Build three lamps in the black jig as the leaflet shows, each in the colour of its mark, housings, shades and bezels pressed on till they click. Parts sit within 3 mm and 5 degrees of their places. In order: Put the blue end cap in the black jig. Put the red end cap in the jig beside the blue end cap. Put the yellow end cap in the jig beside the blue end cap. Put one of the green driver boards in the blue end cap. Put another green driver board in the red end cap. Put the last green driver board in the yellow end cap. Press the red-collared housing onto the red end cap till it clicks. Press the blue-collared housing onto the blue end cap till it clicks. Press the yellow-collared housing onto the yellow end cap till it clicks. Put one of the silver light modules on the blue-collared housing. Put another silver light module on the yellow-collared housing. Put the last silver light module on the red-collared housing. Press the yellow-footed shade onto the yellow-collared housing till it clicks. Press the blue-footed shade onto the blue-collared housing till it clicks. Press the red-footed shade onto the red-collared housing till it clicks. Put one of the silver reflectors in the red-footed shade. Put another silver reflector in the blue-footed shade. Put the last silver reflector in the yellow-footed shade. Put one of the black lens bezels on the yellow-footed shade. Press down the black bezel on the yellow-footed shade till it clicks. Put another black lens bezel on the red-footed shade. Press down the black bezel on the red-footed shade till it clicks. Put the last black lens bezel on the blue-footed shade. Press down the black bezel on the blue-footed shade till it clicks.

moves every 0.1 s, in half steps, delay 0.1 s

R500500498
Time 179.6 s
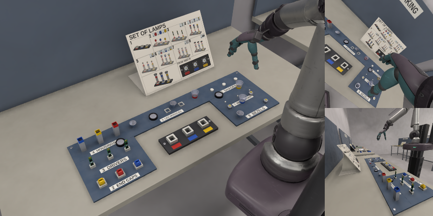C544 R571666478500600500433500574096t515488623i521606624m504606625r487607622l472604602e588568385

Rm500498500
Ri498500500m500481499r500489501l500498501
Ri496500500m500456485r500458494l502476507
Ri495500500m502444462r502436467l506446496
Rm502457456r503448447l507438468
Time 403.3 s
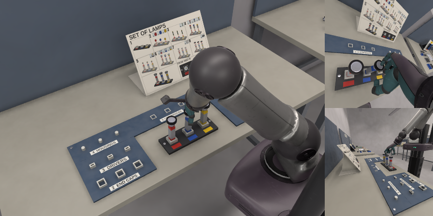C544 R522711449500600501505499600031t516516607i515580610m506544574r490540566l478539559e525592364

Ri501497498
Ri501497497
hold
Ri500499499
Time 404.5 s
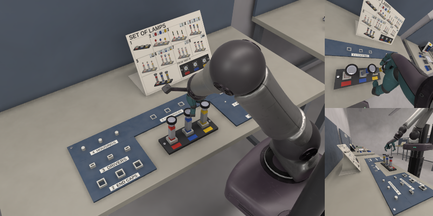C544 R523697449500600500502500600041t516510616i514589622m506544574r490540566l478539559e534585359

R570444508500456500500i500501501
R568460508500452500500t501499501i500502500
R566466507500450500500t501499500
R562468505500454500500t500499500
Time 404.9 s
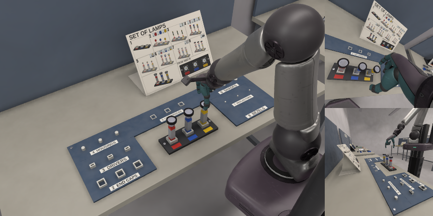C544 R534688450500600500478500598050t516503624i515591625m506544574r490540566l478539559e557573366

R558470504500456500500t499499500
R556472504500462500500e683494545
R556472505500466500500e682510537
R554472507500474500500e663520522
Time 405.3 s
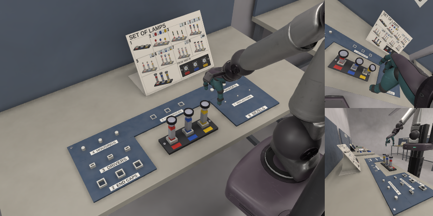C544 R542684451500600499456501590051t515502624i515592625m506544574r490540566l478539559e584568374

R539478507502482500500
hold
hold
R500498500
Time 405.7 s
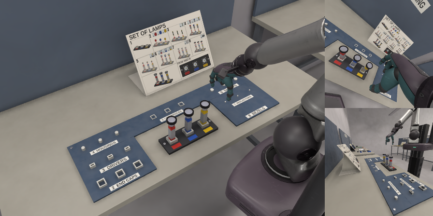C544 R548680452500600500447500585051t515502624i515592625m506544574r490540566l478539559e605570377

hold
hold
hold
hold
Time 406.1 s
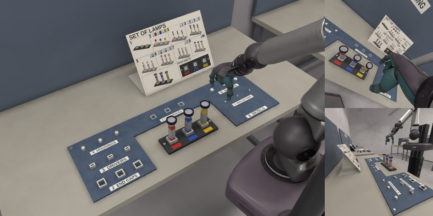C544 R548680452500600500447500585051t515502624i515592625m506544574r490540566l478539559e605570377

hold
hold
hold
hold
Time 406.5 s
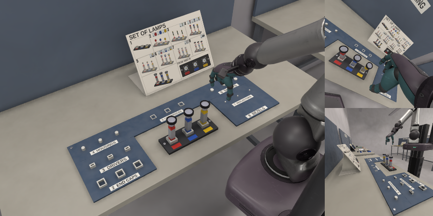C544 R548680452500600500447500585051t515502624i515592625m506544574r490540566l478539559e605570377

done
